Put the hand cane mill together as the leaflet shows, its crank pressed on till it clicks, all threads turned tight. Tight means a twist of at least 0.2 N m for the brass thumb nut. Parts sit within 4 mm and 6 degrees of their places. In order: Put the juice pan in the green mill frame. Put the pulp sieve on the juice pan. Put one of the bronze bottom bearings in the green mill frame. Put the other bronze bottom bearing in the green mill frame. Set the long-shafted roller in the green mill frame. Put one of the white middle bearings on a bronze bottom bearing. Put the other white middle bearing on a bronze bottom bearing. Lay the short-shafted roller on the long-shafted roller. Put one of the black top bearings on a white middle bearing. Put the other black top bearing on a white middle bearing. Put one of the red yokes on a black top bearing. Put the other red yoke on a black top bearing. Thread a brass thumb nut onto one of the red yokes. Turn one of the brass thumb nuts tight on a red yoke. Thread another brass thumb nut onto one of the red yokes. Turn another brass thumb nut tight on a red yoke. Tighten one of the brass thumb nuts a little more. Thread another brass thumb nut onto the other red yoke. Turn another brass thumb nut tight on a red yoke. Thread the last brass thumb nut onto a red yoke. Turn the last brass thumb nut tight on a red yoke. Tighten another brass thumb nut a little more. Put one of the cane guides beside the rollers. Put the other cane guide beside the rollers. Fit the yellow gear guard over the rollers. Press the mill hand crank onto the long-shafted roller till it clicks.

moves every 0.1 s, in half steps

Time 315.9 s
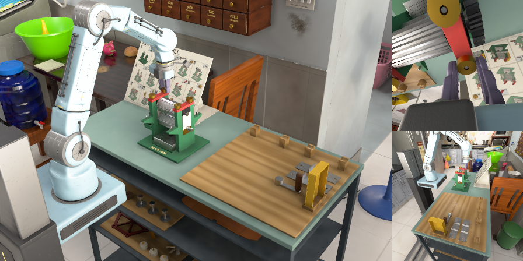C531 R467692632500600499433501574024e420601579

R496500501502502500507
hold
hold
R500496502500478500500
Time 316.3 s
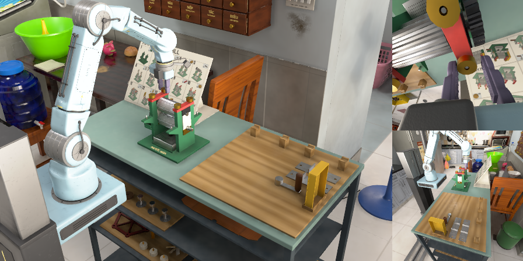C531 R467692632500600499434501575031e420601579

R504486503500438500500
R507478505500410500500
R507472509500400500500
R503474509498398500500e515500484
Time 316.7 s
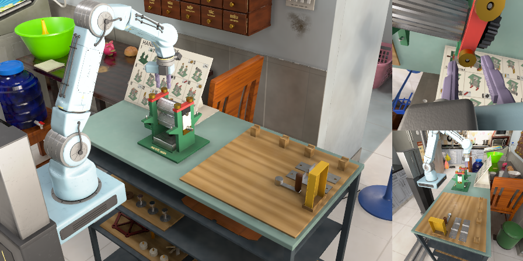C531 R468687633500600499401500516031e421600577

R488480498498396500500
R474486486500394502500
R459492475500394502500
R453498466500394500500
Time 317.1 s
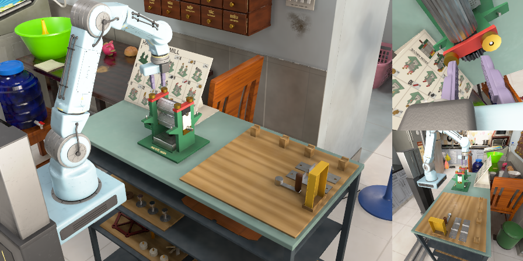C531 R463685631499600499414499449031e421598571

R455502466500392500500
R463504476500394500500
R471512489498394500500
R478518496498390500500
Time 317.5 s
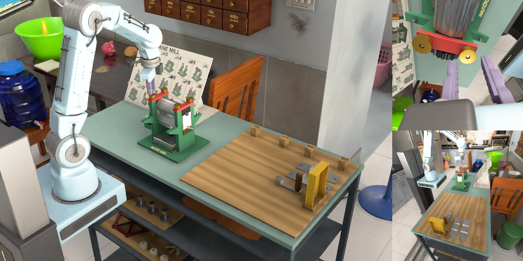C531 R454686625500600499488499401031e417596565

R484522497500390500500
R487524496500388500500
R487522492500390500500e518502491
R491516490500392500500
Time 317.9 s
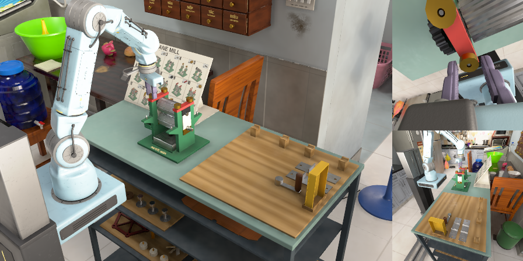C531 R451691624500600499559500419031e419596564

R496508489500410500500
R495502495500452500500
hold
hold
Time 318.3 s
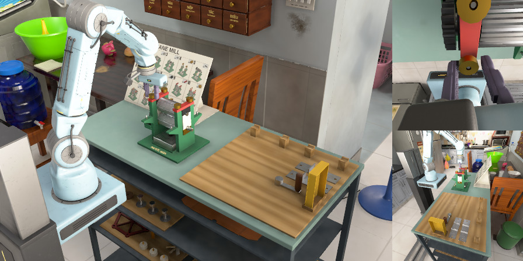C531 R451692623499600499586500450031e420596562

R500500500500502500468
hold
R500500500500500500500
R498500502
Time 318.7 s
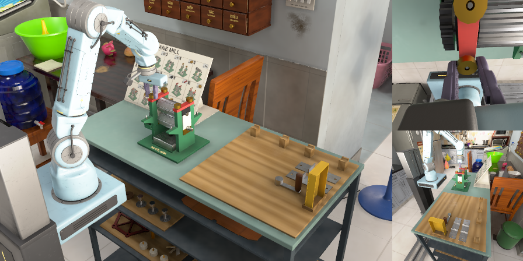C531 R451692623500600499586500449025e420596562

R498500502500502500500
R501500504500530500500
R507500507500568500500
R511500508500594500500
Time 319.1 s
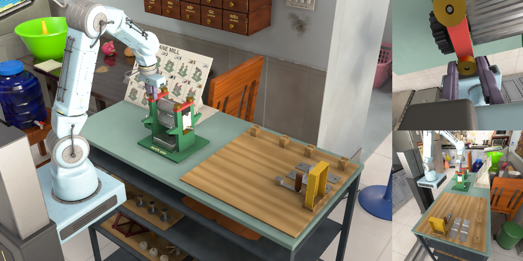C531 R452692624500600499565500424025e420596563

R513500506500604500500
R513500504500608500500
R514500500500610500500
R514500498500610500500
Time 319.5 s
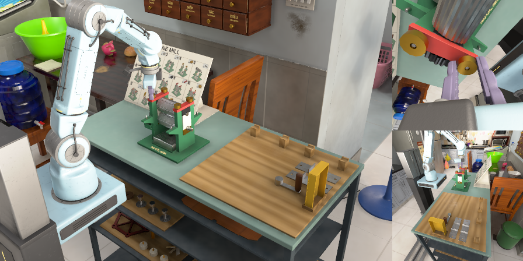C531 R454692625500600499492499400025e419596566

R513502494500612500500
R510502491500612500500
R508502491500608500500
R506502491500612500500
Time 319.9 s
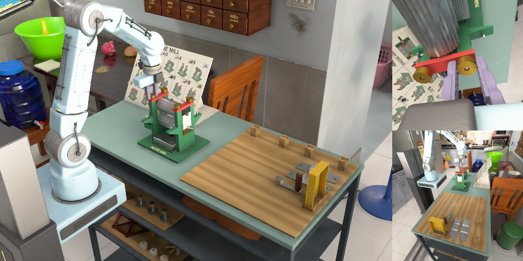C531 R456692623500600499422500437024e417596567

R504502488500612500500
R502500488500612502500e494498499
R500500488500608502500e494498497
R498500488500604500500e490498498
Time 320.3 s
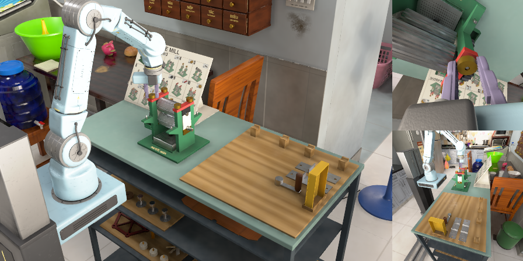C531 R457692621500600499401500512026e415596568

R493500491500594500500
R493500493500578500500
R494500497500548500500
hold
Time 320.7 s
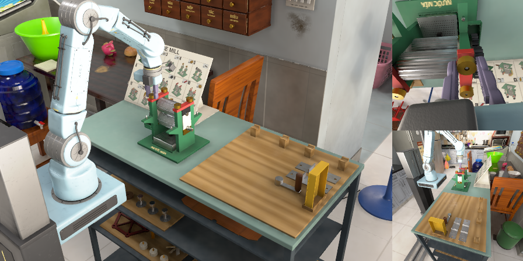C531 R457692620500600499416501554024e413596568

hold
R498500502500504500500
R496500499500518500500
R496500499500532500500
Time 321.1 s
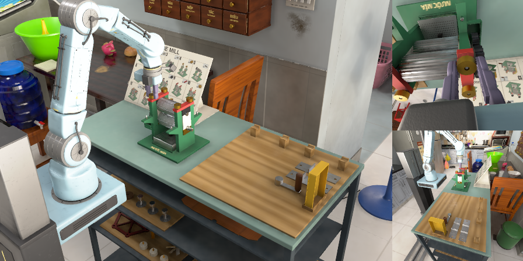C531 R457692620500600499421501561025e413596568

R494500499500536500500
R494500499500532502500
R494500501502522502500
R496500501
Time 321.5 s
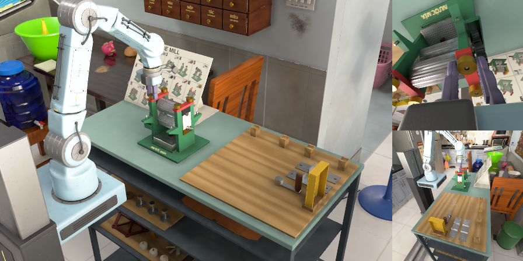C531 R456692619500600499433500574025e412596568

R496500501500504500500
hold
hold
R496500501500502500510
R496500501500502500507
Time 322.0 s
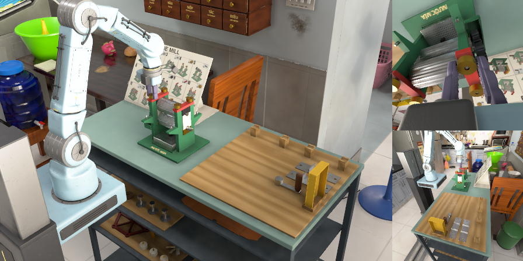C531 R456692619500600499433500575026e412595568

hold
hold
R496498501
R498490498
R501478492
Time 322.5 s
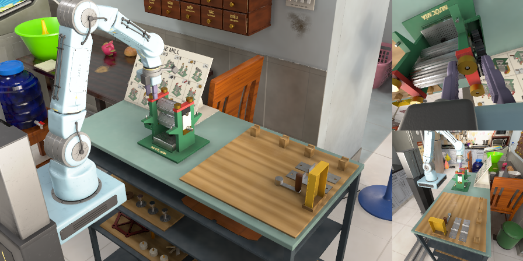C531 R456691619500600499434501575032e412595567

R503462492
R503454496
R500468500
hold
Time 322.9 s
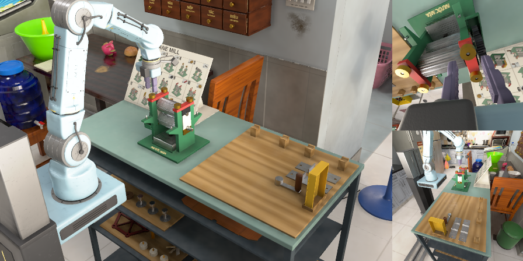C531 R457683618500600499434500575032e409594564

hold
hold
B500498500
B500492500
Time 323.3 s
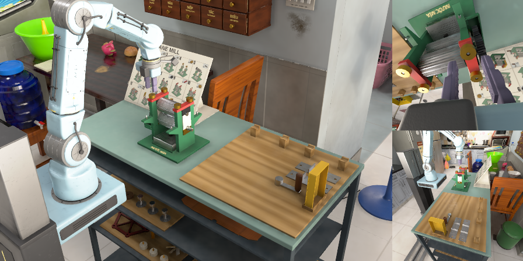C531 R457683618500600499434500575032e410594564

B500481500
B500467500
B500455500
B500447500
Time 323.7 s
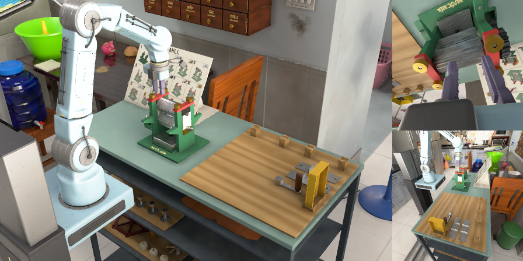C531 R466683610500600499434501575032e420594555

B500443500
B500442500
B500445500
B500451500
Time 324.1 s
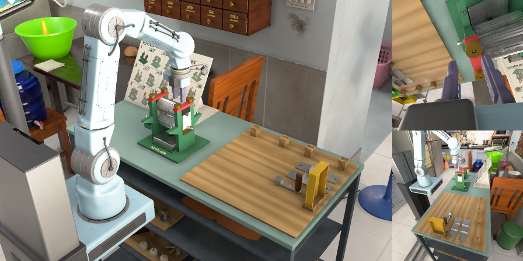C531 R486683593500600499434500575032e439594539

B500460500
B500472500
B500486500
hold
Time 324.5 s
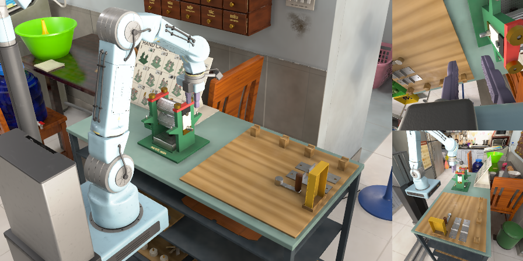C531 R496683585499600499434500575032e449594531

hold
hold
hold
hold
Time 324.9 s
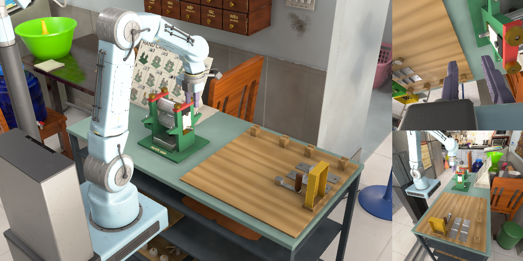C531 R495683585500600499434500575032e448594531

R504502499500496500529
R522506491500478500500
R543512485500458500500
R564520478500440500500
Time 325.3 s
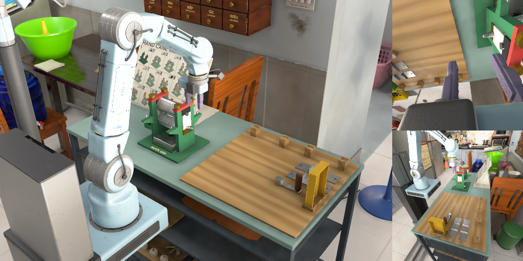C531 R500685584500600499422500563052e451595532

R577524474500428500500
R582526471500424500500
R581526473500420500500
R584526471500416500500
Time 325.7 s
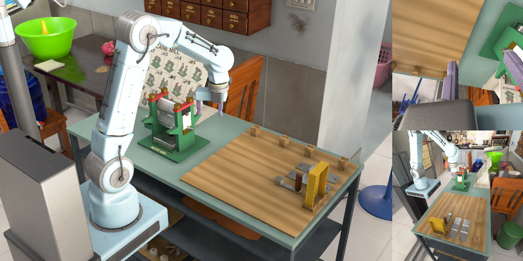C531 R515689578499600499402500519061e462598535

R586528470500418500500
R586530470500418500500
R586532470500414500500
R586534470500414498500e576534484
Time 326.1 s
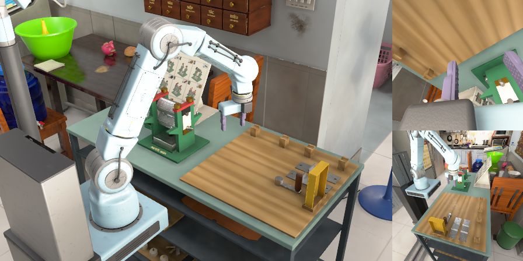C531 R534696572499600499409499458061e477604534

R586534470500416498500e577538478
R588536470500416500500e577542478
R588538472500414500500e575548478
R586540471500414498500e573552475
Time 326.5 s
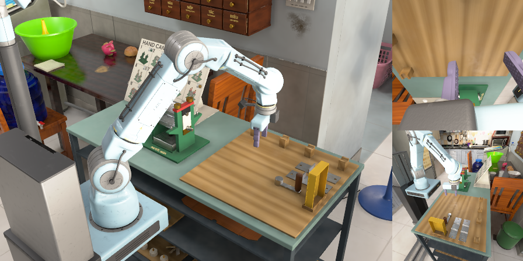C531 R555704564499600499460499408061e493613530

R584542469500414498500e571556473
R582544471500414500500e569560473
R579546472500414498500e567566474
R577552474500414498500e563570476
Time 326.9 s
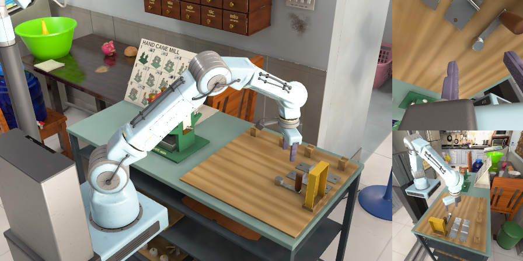C531 R573714558499600499524500403061e509627524

R573560477500416498500e562576480
R556562483500424500500e551568484
R534556489500440500500e534552487
R515534496500464498500e517528495
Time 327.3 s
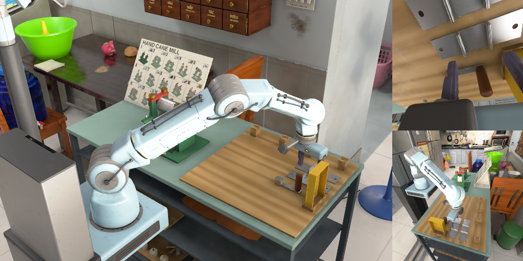C531 R584725554498600499569501427061e520641520

R504514501498484498500e504510499
hold
hold
hold
hold
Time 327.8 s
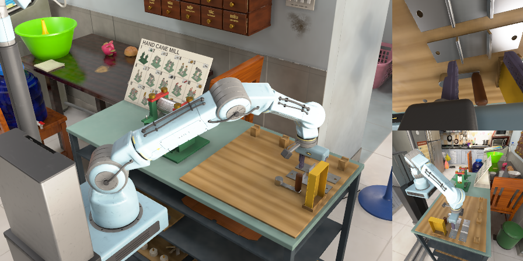C531 R585728554499600499577500436061e521643520

hold
R498500502
hold
hold
hold
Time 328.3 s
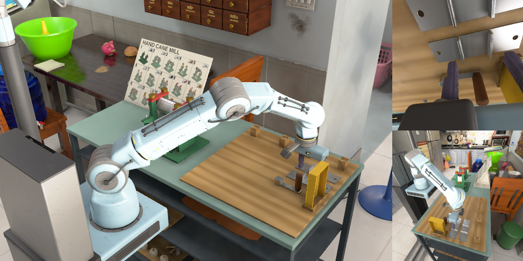C531 R585728554499600499576500436061e520642520

R500518500
R502536498
R502542498
R502534498
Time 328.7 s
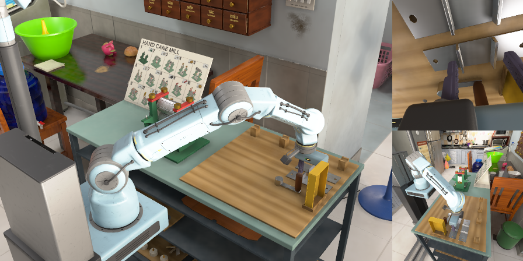C531 R585735554499600499576500436061e522645520

R502526498
R502518498
hold
R500502500
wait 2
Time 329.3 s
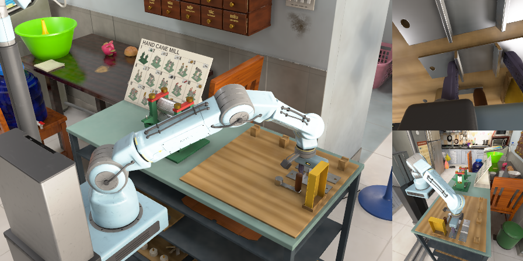C531 R586739553499600499576500436061e523648520

R500500500500500500460
R500500500500500500460
R500500500500500500460
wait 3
R500500500500500500460
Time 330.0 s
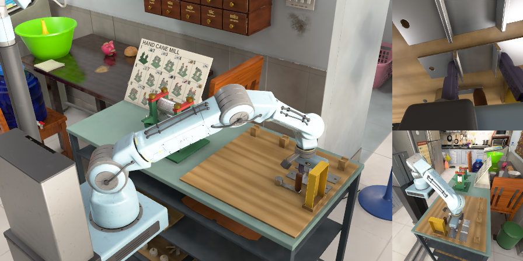C531 R586739553499600499576500436052e523648520

R500500500500500500490
R500496500500500500490
R500474500500500500490
R498448500
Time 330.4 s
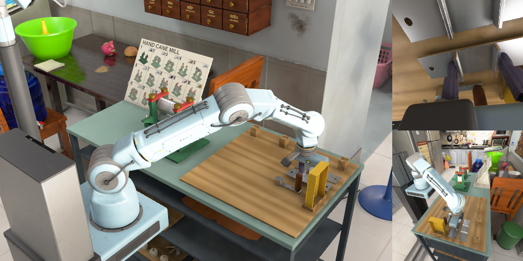C531 R586735553499600499576500436051e523647520

R496422501
R491404503
R485396506
R476394508
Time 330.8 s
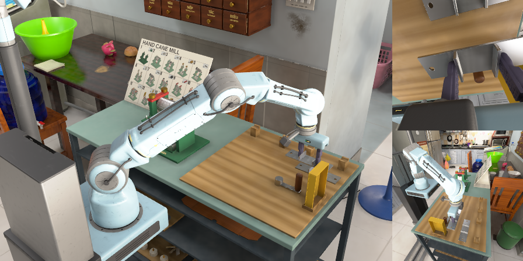C531 R583714554500600499576500435051e516636520

R469400513
R463402516500500502500
R454408519e456448499
R446410522e450446498
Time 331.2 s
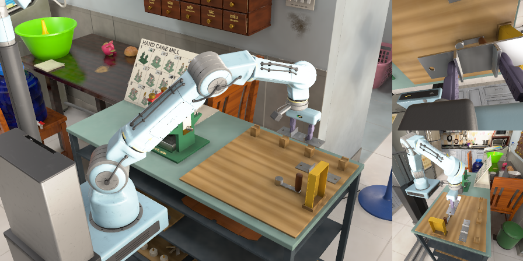C531 R576696557499600499576500435051e507624520

R437414524e445446501
R431420527
R426428530500500500500
R422432532
